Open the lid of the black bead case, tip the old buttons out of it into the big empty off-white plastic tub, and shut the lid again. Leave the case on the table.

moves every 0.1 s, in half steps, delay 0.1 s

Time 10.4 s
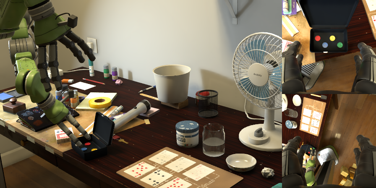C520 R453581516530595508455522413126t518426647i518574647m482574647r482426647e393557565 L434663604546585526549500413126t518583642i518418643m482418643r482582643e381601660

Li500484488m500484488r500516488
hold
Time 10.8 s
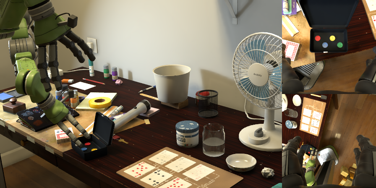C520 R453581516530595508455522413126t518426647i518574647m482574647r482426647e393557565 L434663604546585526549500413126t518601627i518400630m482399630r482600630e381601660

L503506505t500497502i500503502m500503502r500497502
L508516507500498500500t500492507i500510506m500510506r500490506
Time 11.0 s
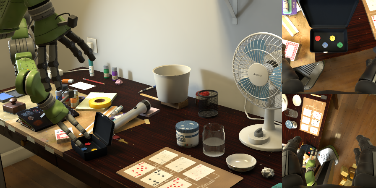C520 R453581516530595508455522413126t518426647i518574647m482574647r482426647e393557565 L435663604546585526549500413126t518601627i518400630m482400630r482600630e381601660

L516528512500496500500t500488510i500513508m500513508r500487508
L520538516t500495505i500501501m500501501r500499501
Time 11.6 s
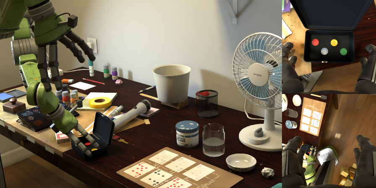C520 R453581516530595508455521413126t518426647i518574647m482574647r482426647e393557565 L440676608545585528552501414126t518589637i518412638m482412637r482588638e384602659

L501520502t500492504i500514507m500514507r500486507
L500514504t500497502i500503502m500502502r500497502
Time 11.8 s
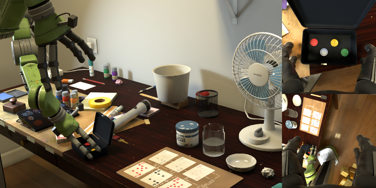C520 R453581516530595508455522413126t518426647i518574647m482574647r482426647e393557565 L440678608545585528552500415126t518587638i518415640m482415639r482585640e384602659

L499504503500500500500t500500501i500498499m500498499r500502499
Lt500503499m500494497r500507497
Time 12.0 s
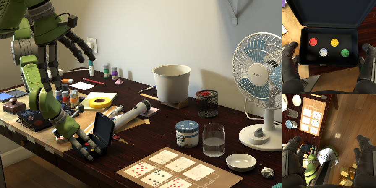C520 R453581516530595508455522413126t518426647i518574647m482574647r482426647e393557565 L441679608545585528552500415126t518585640i518417641m482416640r482583641e385601659

hold
Lt500496503i500502502m500503502r500497502
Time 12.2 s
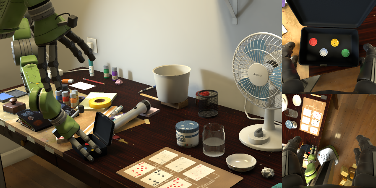C520 R453581516530595508455522413126t518426647i518574647m482574647r482426647e393557565 L441679608545585528552500415126t518587639i518414639m482413639r482587639e385601659

Lt500490506i500509506m500509506r500490506
Lt500486507i500513507m500512507r500485507
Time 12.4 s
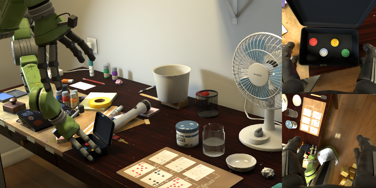C520 R453581516530595508455522413126t518426647i518574647m482574647r482426647e393557565 L441679608545585528552500415126t518583642i518416641m482416641r482584641e385602659

Lt500488505i500514506m500507504r500499501
Lt500492502i500506503m500499499r500501499
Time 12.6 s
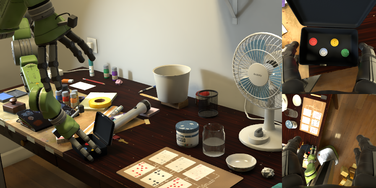C520 R453581516530595508455522413126t518426647i518574647m482574647r482426647e393557565 L441679608545585528552500415126t518575646i518425645m482418642r482581643e385601659

Lt500505497i500499500m500504502r500498501
Lt500499500i500508503m500514506r500484506
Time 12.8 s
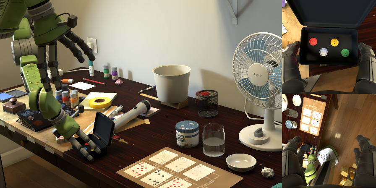C520 R453581516530595508455522413126t518426647i518574647m482574647r482426647e393557565 L441679608545585528552500415126t518575645i518424646m482417641r482583642e385601659

Lt500491503i500521506m500526509r500474509
Lt500484505i500530506m500532509r500469509
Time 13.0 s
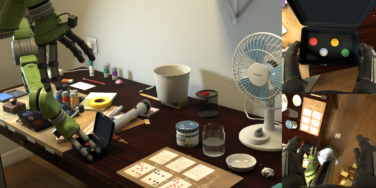C520 R453581516530595508455522413126t518426647i518574647m482574647r482426647e393557565 L441679608545585528552500415126t518575645i518427647m482421643r482579643e385601659

Li500528506
Lm500527508
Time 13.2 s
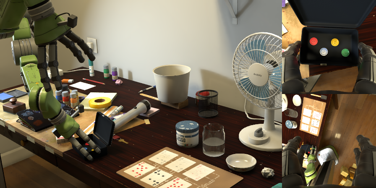C520 R453581516530595508455522413126t518426647i518574647m482574647r482426647e393557565 L440679608545585528552500415126t518574645i518428647m482424644r482577643e385601659

Lm500524507
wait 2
L499494503
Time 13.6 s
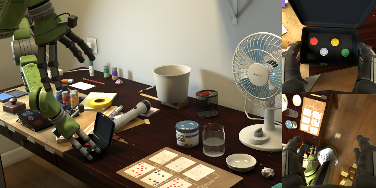C520 R453581516530595508455522413126t518426647i518574647m482574647r482426647e393557565 L440679608545585527552500415126t518574645i518428647m482424644r482577643e385602659

L501482502
L505460504499496498500
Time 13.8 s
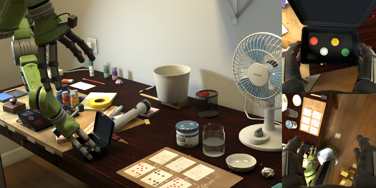C520 R453581516530595508455522413126t518426647i518574647m482574647r482426647e393557565 L441677608545585527552500415126t518575645i518429647m482426645r482576644e384602660

L508438507495492498500
L516420512490488499500
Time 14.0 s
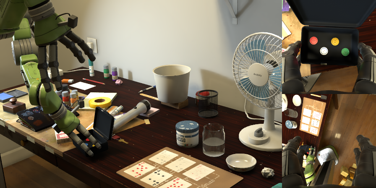C520 R453581516530595508455522413126t518426647i518574647m482574647r482426647e393556565 L442671608544585527554498416126t518575645i518429647m482426645r482576644e384602662

L525412520486482499500
L537414530485478497500
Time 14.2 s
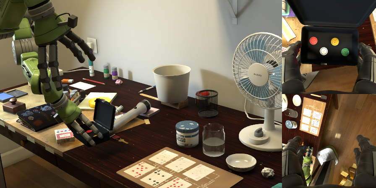C520 R453581516530595508455522413126t518426647i518574647m482574647r482426647e393556565 L444661610543587525559493420126t518575645i518429647m482426645r482576644e384602665

L546422541485478497500t500485504m500521506r500476507
R498498501 L556432551482476496500
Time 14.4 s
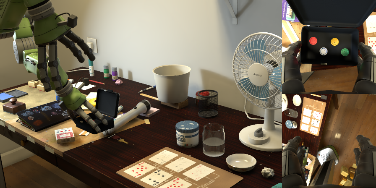C520 R453581516530595508455522413126t518426647i518574647m482574647r482426647e393557565 L449653614542588523566488426126t518574645i518428647m482426645r482576644e385602668

L562438559481474495500
Re501498497 L563442561483474494500e517504523
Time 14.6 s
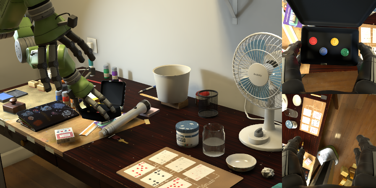C520 R453581516530595508455522413126t518426647i518574647m482574647r482426647e393556565 L456646621541589520572481434126t518574645i518428647m482426645r482576644e387602671

L562442562483476494500
L562442562483476494500
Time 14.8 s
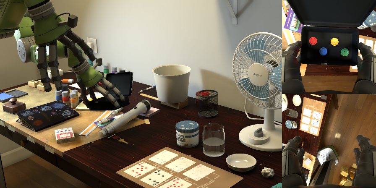C520 R453581516530595508455521413126t518426647i518574647m482574647r482426647e393556565 L463640627541589517578475442126t518574645i518428647m482426645r482576644e389602674

L562444562483476494500
L561448565484474491500
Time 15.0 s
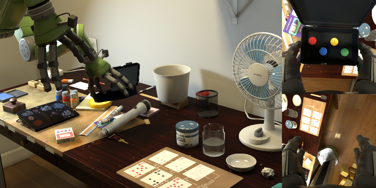C520 R453581516530595508455522413126t518426647i518574647m482574647r482426647e393556565 L470634634542590515582470451126t518574645i518428647m482426645r482576644e391601676

L561456569483474489500
L560464574482476485500
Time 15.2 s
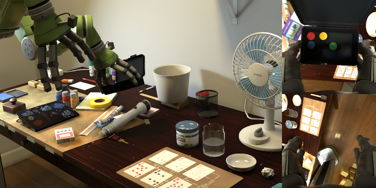C520 R453581516530595508455522413126t518426647i518574647m482574647r482426647e393556565 L477629641544589513585464462126t518574645i518428647m482426645r482576644e393601678

L560468579483476482500i500528505
L558470580484476484500
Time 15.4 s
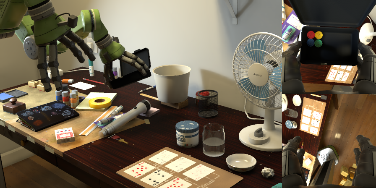C520 R453581516530595508455522413126t518426647i518574647m482574647r482426647e393556565 L484626650548587511586456473126t518574645i518428647m482426645r482576644e394601681

L558472580484476484500
L560472579483476482500
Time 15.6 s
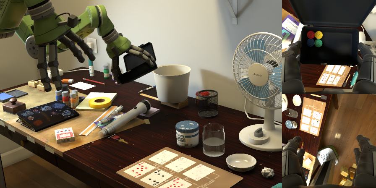C520 R453581516530595508455522413126t518426647i518574647m482574647r482426647e393556565 L491623658552585510585450484126t518575645i518429647m482426645r482576644e395601683

L560474579483476482500
L559472577483476482500
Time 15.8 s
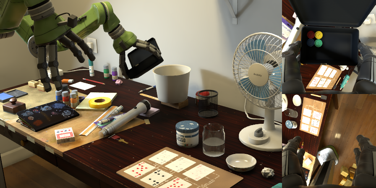C520 R453581516530595508455522413126t518426647i518574647m482574647r482426647e393556565 L498620667556582509583444495126t518575645i518429647m482426645r482576644e397601686

L559472577483476482500
L558474575484476484500
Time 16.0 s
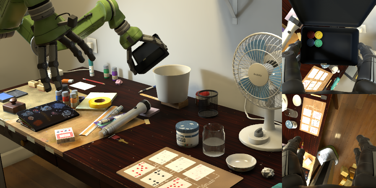C520 R453581516530595508455522413126t518426647i518574647m482574647r482426647e393556565 L505617675561579509579439506126t518575645i518429647m482426645r482576644e400601688

L553476571487478484500t501484504m500520506
L539480554491482487500
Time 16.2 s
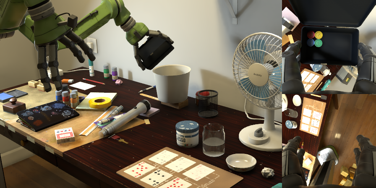C520 R453581516530595508455522413126t518426647i518574647m482574647r482426647e393556565 L511614683564576510575435516126t518574645i518429647m482426645r482576644e403600690

L524488535492488490500
L509494516
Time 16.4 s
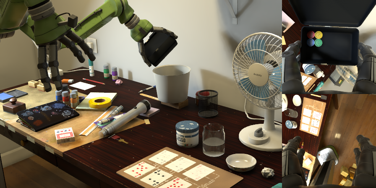C520 R453581516530595508455521413126t518426647i518574647m482574647r482426647e393556565 L515613687566574511571434522126t519574645i518429647m482426645r482576644e404599691

L500496504
hold
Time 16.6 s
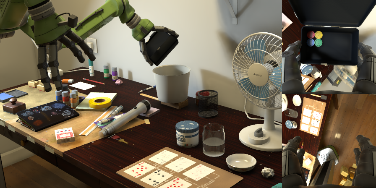C520 R453581516530595508455522413126t518426647i518574647m482574647r482426647e393556565 L515613688566574511571433523126t519574645i518429647m482426645r482576644e404599691

hold
hold
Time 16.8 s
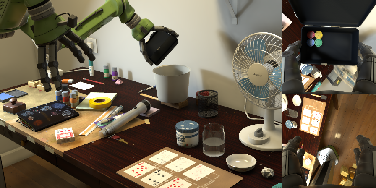C520 R453581516530595508455522413126t518426647i518574647m482574647r482426647e393556565 L515613688566574511571433522126t519574645i518429647m482426645r482576644e404599691

hold
L502498508500496496500
L507496517497492490500
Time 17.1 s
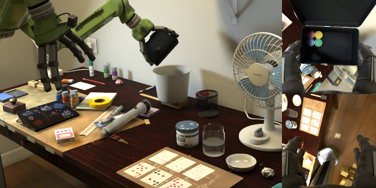C520 R453581516530595508455522413126t518426647i518574647m482574647r482426647e393556565 L515613688567573512570432523126t519574645i518429647m482426645r482576644e404600691

L513494527494486485500
L519494538493482479500i500529506m500519506
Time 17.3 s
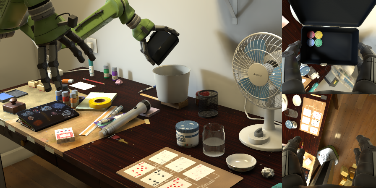C520 R453581516530595508455522413126t518426647i518574647m482574647r482426647e393556565 L517612691570570514565429528126t519574645i518428647m482426645r482576644e403600692

L521494543494478476500
L522494545493476474500
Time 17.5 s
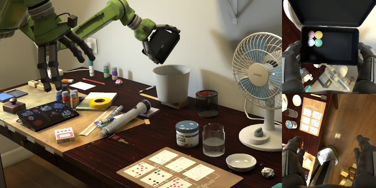C520 R453581516530595508455522413126t518426647i518574647m482574647r482426647e393556565 L520612696575564518556425535126t519574645i518428647m482426645r482575644e402601693

L524494544493476474500
L523494542493478474500
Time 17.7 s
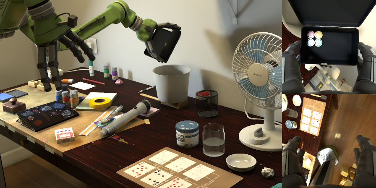C520 R453581516530595508455522413126t518426647i518574647m482574647r482426647e393556565 L523611700579557523545421542126t519574645i518428647m482426645r482575644e401602693

L520494539496478472500
L518496536498476471500
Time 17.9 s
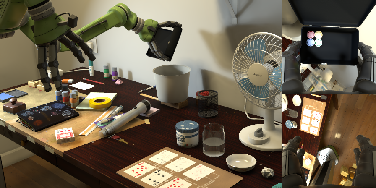C520 R453581516530595508455522413126t518426647i518574647m482574647r482426647e393556565 L526610705582550528534418547126t519574645i518428647m482426645r482575644e401603694

L515498531501476472500
L510500526504478470500
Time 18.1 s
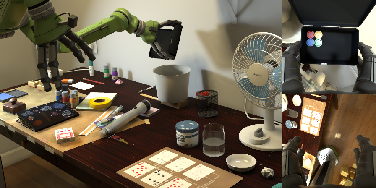C520 R453581516530595508455522413126t518426647i518574647m482574647r482426647e393556565 L528610709584541536521416549126t519574645i518428647m482426645r482575644e401604693

L507502521507480471500
L507500517505482472500t500484505i500531506m500518506r500477507
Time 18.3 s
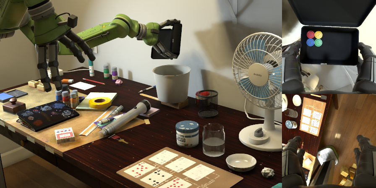C520 R453581516530595508455521413126t518426647i518574647m482574647r482426647e393556565 L529610711585531543508413548126t519574645i518428647m482426645r482575644e400605693

L504500511505482472500
L499502507508484473500
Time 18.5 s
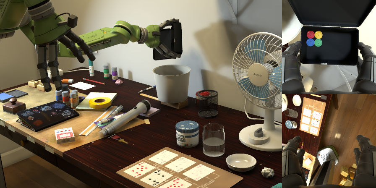C520 R453581516530595508455521413126t518426647i518574647m482574647r482426647e393556565 L530610713584522549495412547126t519574646i518428647m482425644r482575644e401605692

L495500503510486472500
L492498502510488472500
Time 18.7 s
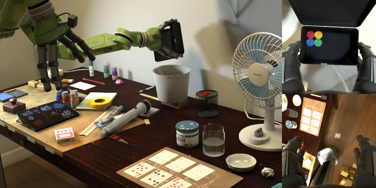C520 R453581516530595508455521413126t518426647i518574647m482574647r482426647e393556565 L529610713583511554484411543126t519574646i518428647m482425644r482575644e401606691

L488498500510490472500
L485496497510492472500
